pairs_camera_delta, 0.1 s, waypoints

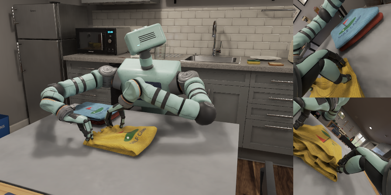R -215 151 943, 38 92 12, 78 -25 -57, 0, tips 12 36 105, 18 43 106, 4 33 102. L -132 121 1081, 0 96 28, 96 7 -26, 32, tips 12 -17 104, 18 -62 106, 3 -61 106. Base. Camera 1242, 0 -96 -28

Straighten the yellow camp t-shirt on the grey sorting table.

R: position x=+0 y=+0 z=+0 rotation rx=+0.3 ry=-0.1 rz=+0.4 thumb thumb_x=+6 thumb_y=+36 thumb_z=-23 index index_x=-4 index_y=-25 index_z=-15 middle middle_x=+1 middle_y=-7 middle_z=-5 | L: position x=+0 y=+0 z=+0 rotation rx=+0.0 ry=+0.0 rz=-0.1 grip=+1 thumb thumb_x=+0 thumb_y=+0 thumb_z=+0 index index_x=+0 index_y=+0 index_z=+0 middle middle_x=+0 middle_y=+0 middle_z=+0 | base forward=+0 left=+0 turn_left=+0.0
